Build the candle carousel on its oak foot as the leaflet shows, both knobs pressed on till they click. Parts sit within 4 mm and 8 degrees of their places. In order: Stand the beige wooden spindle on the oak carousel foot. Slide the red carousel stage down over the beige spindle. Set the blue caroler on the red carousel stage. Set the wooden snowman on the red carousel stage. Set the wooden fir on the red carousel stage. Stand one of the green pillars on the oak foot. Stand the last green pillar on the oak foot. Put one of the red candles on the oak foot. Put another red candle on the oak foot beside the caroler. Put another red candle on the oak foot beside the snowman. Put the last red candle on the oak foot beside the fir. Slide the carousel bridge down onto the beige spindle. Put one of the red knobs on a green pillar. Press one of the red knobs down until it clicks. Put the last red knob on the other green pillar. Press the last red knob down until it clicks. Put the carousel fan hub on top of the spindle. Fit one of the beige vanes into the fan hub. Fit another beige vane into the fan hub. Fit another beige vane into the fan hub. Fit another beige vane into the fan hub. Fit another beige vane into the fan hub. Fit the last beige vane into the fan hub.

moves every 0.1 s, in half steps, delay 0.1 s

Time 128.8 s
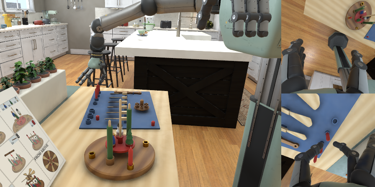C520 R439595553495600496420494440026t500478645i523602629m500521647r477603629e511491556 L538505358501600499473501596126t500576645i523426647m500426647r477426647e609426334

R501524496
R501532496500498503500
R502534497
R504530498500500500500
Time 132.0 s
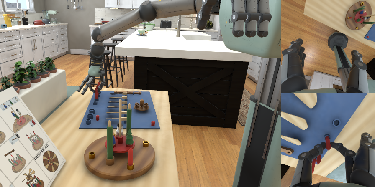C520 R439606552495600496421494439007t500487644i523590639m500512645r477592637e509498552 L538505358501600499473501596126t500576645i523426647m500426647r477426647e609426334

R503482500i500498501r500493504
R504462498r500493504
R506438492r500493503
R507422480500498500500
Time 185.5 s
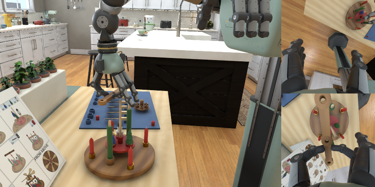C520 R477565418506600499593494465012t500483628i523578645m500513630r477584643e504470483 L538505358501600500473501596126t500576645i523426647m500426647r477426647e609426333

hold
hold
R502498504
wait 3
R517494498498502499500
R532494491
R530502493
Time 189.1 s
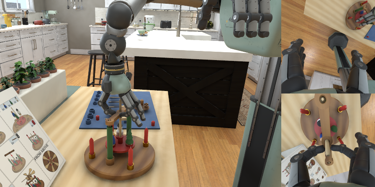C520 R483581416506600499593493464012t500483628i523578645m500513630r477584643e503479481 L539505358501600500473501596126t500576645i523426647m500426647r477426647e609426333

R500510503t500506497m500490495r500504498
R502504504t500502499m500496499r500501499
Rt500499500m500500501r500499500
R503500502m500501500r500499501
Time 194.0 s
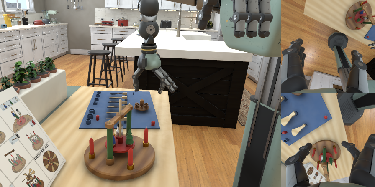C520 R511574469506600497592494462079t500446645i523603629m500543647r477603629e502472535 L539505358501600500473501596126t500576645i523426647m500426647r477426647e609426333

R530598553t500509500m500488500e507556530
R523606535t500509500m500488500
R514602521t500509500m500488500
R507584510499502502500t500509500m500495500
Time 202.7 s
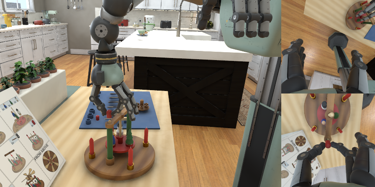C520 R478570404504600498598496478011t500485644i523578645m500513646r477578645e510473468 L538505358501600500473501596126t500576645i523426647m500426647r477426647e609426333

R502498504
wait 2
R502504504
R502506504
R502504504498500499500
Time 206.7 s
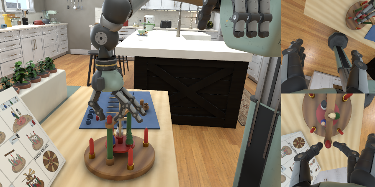C520 R478574404505600498598495478027t500477644i523600631m500521646r477598632e510476467 L538505358501600500473501596126t500576645i523426647m500426647r477426647e609426333

R502488501
R503478500
R503474500
R503474502
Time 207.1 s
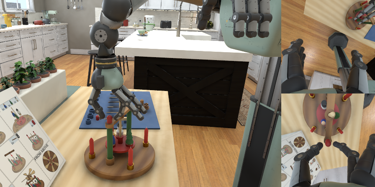C520 R478572404504600498598495478027t500477644i523603629m500521646r477602629e510475467 L538505358501600500473501596126t500576645i523426647m500426647r477426647e609426333

R502482504
R502490504
hold
hold
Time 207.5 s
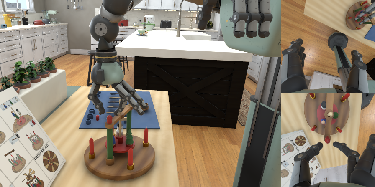C520 R478568404505600498598495478027t500477644i523603629m500521646r477602629e511473467 L539505358501600500473501596126t500576645i523426647m500426647r477426647e609426333

Rm500499500
Rt500504500m500496500
hold
Rm500496500
Rt500504500m500496500
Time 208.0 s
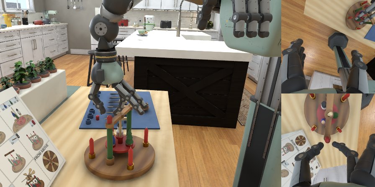C520 R478568404505600498598495478021t500479644i523603629m500518646r477602629e511473467 L539505358501600500473501596126t500576645i523426647m500426647r477426647e609426333

Rm500496500
Rt500503500m500496500
Rt500503501m500495500
Rt500503501
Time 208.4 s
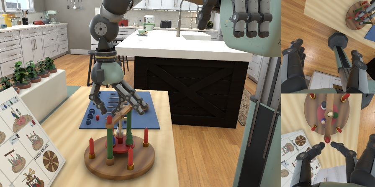C520 R478568404505600498598495478013t500483644i523603629m500514646r477602629e511473467 L538505358501600500473501596126t500576645i523426647m500426647r477426647e609426333

Rt500504500m500495500
Rt500505500m500495500
Rt500505500m500495500
Rt500505500m500495500
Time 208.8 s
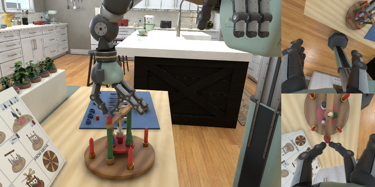C520 R478568404505600498598495478004t500487645i523603629m500508647r477602629e511473467 L538505358501600500473501596126t500576645i523426647m500426647r477426647e609426333

Rt500505500
R500500503t500505500
R500504503t500503499m500495498
R502510504t500512494i500496503m500481490r500496503
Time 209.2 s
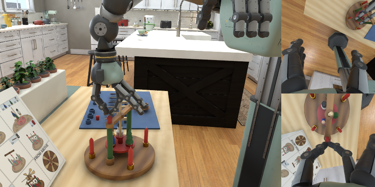C520 R478568404505600498598495478000t500491645i523603629m500506647r477602629e511473467 L538505358501600500473501596126t500576645i523426647m500426647r477426647e609426333

R502514504t500507496i500494505m500487494r500494505
R503514502t500503499i500494505m500494498r500494505
R505518504t500505498i500494505m500491497r500494505
R504520505i500494504r500495504
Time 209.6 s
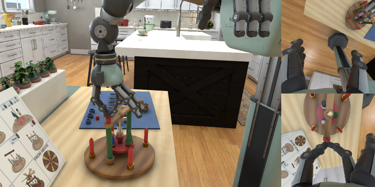C520 R478570403504600498597495478000t500491645i523597634m500504646r477597634e511474466 L539505358501600500473501596126t500576645i523426647m500426647r477426647e609426333

Ri500497502r500498502
Ri500501500r500500499
R504512505r500501499
R504504505i500502499r500502498
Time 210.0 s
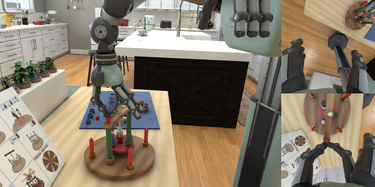C520 R477570403504600498598495478000t500490645i523595636m500504646r477594636e511474466 L539505358501600500473501596126t500576645i523426647m500426647r477426647e608426333

R502498504i500502498
R505494504i500503498
R505494504t500501499i500504497m500498498r500502498
Rt500493500i500505496m500509500r500505496
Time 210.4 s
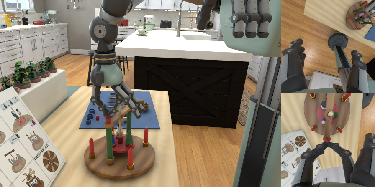C520 R477570404505600498598495478000t500491645i523597634m500504647r477596634e511474467 L538505358501600500473501596126t500576645i523426647m500426647r477426647e609426333

Rt500487500i500504496m500516500r500506495
Rt500487500m500516500
Ri500502498r500503498
Ri500504496
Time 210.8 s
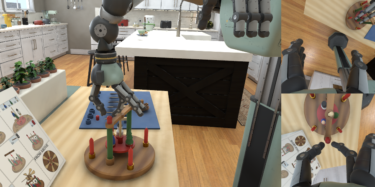C520 R478569404505600498598495478020t500480645i523599632m500518646r477601630e511474467 L539505358501600500473501596126t500576645i523426647m500426647r477426647e609426333

Rt500498500i500504496
hold
hold
R504508505
R504516505
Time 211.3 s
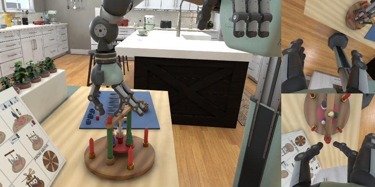C520 R478569404504600498598495478027t500477645i523599633m500521646r477603629e511474467 L539505358501600500473501596126t500576645i523426647m500426647r477426647e609426333

R504520505i500504496
R502518504
R503510502
R503502502i500504496
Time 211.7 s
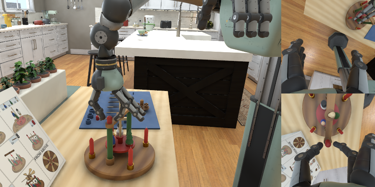C520 R478574404505600498597495478027t500477645i523598633m500521646r477602629e510476467 L538505358501600500473501596126t500576645i523426647m500426647r477426647e609426333

hold
Rt500502500m500499500
Rt500505500m500495500
Rm500492500
Rt500505500m500496500
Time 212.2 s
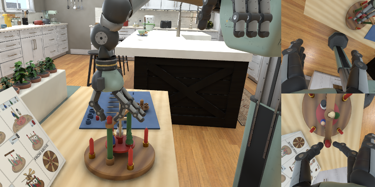C520 R478574404505600498598495478022t500479645i523598633m500519646r477602629e510476466 L539505358501600500473501596126t500576645i523426647m500426647r477426647e609426333

Rt500505500m500495500
Rt500505500m500496500
Rt500505498i500504497m500491497
Rt500516493i500501499m500475488r500497502
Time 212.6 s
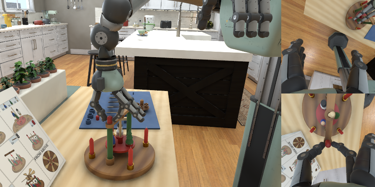C520 R478574404505600498598495478015t500483645i523598633m500516647r477602629e510476466 L538505358501600500473501596126t500576645i523426647m500426647r477426647e609426333

Rt500524487i500498502m500463477r500494505
Rt500522488i500493505m500467480r500494505
Rt500522489m500467481r500494505
Rt500521490i500494505r500494505
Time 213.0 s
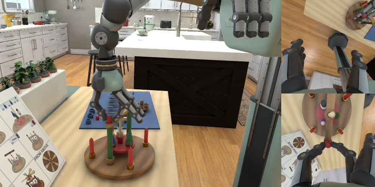C520 R478574404505600498598495478011t500485644i523597634m500513646r477598633e510476466 L538505358501600500473501596126t500576645i523426647m500426647r477426647e609426333

Ri500493504r500493505
Ri500493504r500493505
R502494504i500494504r500496503
R502492504i500493504r500496502
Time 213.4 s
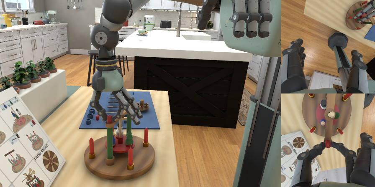C520 R478574404505600498598495478010t500485644i523587640m500513646r477590640e510476466 L538505358501600500473501596126t500576645i523426647m500426647r477426647e609426333

R502492504i500493504r500499500
Ri500496502
Ri500497501r500496502
Rr500494503
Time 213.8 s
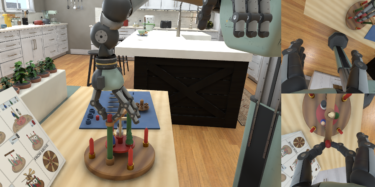C520 R478573404505600498598495478010t500485644i523581644m500513646r477587640e510476467 L538505358501600500473501596126t500576645i523426647m500426647r477426647e609426333

hold
Ri500498501r500495502
Rr500496502
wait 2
R503502502
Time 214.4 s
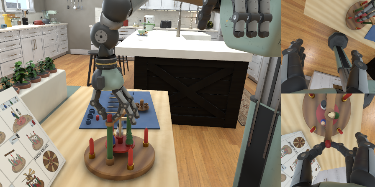C520 R478573404505600498598495478010t500485644i523578645m500513646r477579645e510476467 L538505358501600500473501596126t500576645i523426647m500426647r477426647e609426333

R503506502
R502504504
R502502504t500516493m500474487r500499500
Rt500506498m500491497r500499500
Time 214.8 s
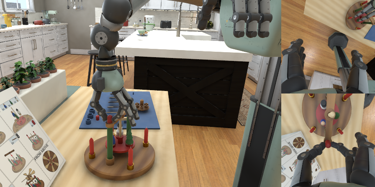C520 R478574404505600498598495478010t500485644i523578645m500513646r477579645e510476467 L538505358501600500473501596126t500576645i523426647m500426647r477426647e609426333

Rt500499500m500500501r500501500
Rm500501500r500501500
hold
Rt500499500m500500499
Rt500497499m500502499
Rt500494500i500508496m500505500r500508496
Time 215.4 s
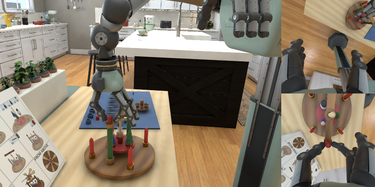C520 R478574404505600498598495478016t500483644i523578645m500516647r477579645e510477467 L538505358501600500473501596126t500576645i523426647m500426647r477426647e609426333

Rt500494500i500514492m500506500r500514492
Ri500516491m500504500r500514492
Ri500515490r500512492
Ri500512491r500509493
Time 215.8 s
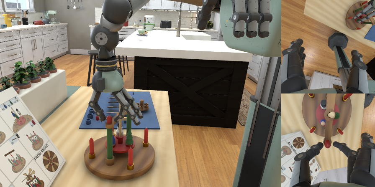C520 R478574404505600498598495478026t500477644i523593637m500521646r477592638e510477467 L538505358501600500473501596126t500576645i523426647m500426647r477426647e609426333

Ri500505495
Ri500504497
Ri500504496
R502494504t500497500i500504496m500503500
R502478504r500504496
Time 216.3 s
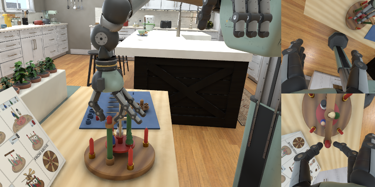C520 R478574404505600498598495478027t500476644i523599633m500521646r477596635e510477467 L538505358501600500473501596126t500576645i523426647m500426647r477426647e609426333

R501456506t500500501i500504496m500501500
R497430518497504500500i500504496
R490414536498510499500t500501500i500506494
R481422568500522500500
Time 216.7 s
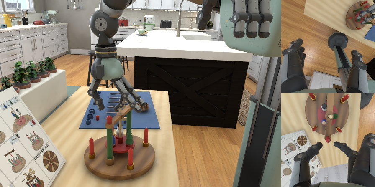C520 R477563406504600497597495476030t500475645i523598633m500523646r477596635e509471470 L539505357501600500473501596126t500576645i523426647m500426647r477426647e609426333

R473446598501534498500
R468472614501540498500i500504496e475470599
R466492620501542498500r500505496e480478598
R466502620501542498500e483494598
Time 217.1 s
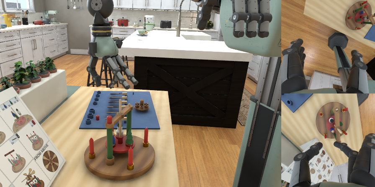C520 R471553427504600497588495452030t500476645i523599632m500523646r477596635e504462489 L538505358501600500473501596126t500576645i523426647m500426647r477426647e609426333

R467504619501542498500e487506599
R467506619500542500500r500504496e493510595
R467508619500540500500i500504496e499510590
R464508619501540498500r500503497
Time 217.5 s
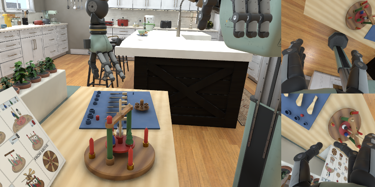C520 R463555452503600495568495427030t500476645i523598633m500523646r477600631e501462512 L538505358501600500473501596126t500576645i523426647m500426647r477426647e609426333

R466512617501542498500r500503498
R469534610500542500500
R475558599500542500500i500504496r500503497
R479584580500542500500
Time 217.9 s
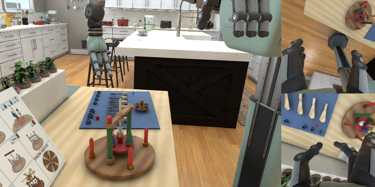C520 R456561477502600494542494410030t500475645i523598633m500523646r477601630e502466530 L539505358501600500473501596126t500576645i523426647m500426647r477426647e609426333

R485600559500540500500
R491612541500532500500
R495614526500522500500i500504496
R499612517500512500500
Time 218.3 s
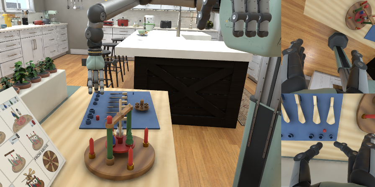C520 R452584489502600494516494402030t500475645i523598633m500523646r477603629e502479537 L538505358501600499473501596126t500576645i523426647m500426647r477426647e609426333

R500606510
R501586506
R503562502i500504496
R504536501
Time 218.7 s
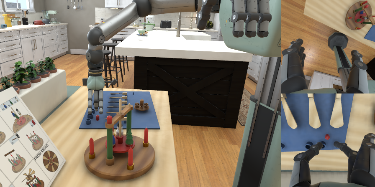C520 R451605491502600494513494401030t500475645i523598633m500523646r477603629e501493533 L538505358501600499473501596126t500576645i523426647m500426647r477426647e609426333

R503514500
R503502500
Ri500504496
hold
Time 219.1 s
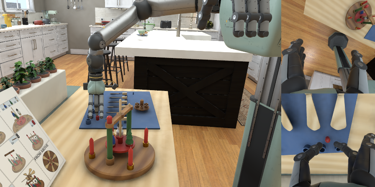C520 R452609491502600494513494401030t500475645i523597634m500523646r477603629e501496532 L538505358501600499473501596126t500576645i523426647m500426647r477426647e609426333

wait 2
Ri500504497
R501498498
hold
R501498498i500504496
hold
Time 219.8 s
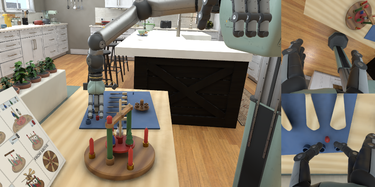C520 R452609490501600494513494401030t500475645i523599633m500523646r477603629e501496532 L538505358501600499473501596126t500576645i523426647m500426647r477426647e609426333

Ri500504497
R503500500i500502498
R504510501500500503500i500504496e497500490
R505520504i500502498e499508492
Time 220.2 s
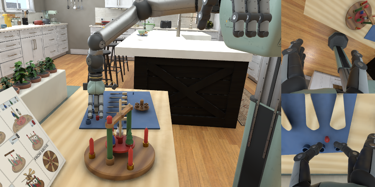C520 R451609490502600494513494401030t500475645i523601631m500523646r477603629e501496531 L538505358501600499473501596126t500576645i523426647m500426647r477426647e609426333

R503524502
R503522502
R502512501
hold
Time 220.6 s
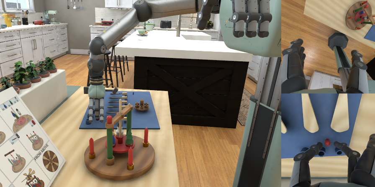C520 R452614490501600494513494401030t500475645i523603629m500523646r477603629e501498530 L538505358501600500473501596126t500576645i523426647m500426647r477426647e609426333

hold
R503498500500502500500t500501500m500499500
Rt500502500i500499501m500497500
Rt500508498i500496504m500487497r500496503
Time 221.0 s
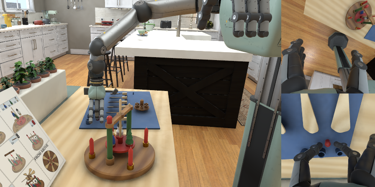C520 R452614490500600494513494401030t500475645i523603629m500523646r477603629e501499530 L538505358501600499473501596126t500576645i523426647m500426647r477426647e609426333

Rt500502500i500500501m500499500r500500501
Rt500506499i500499501m500492498r500499501
Rt500498501i500501499m500505502r500502498
Rr500501499
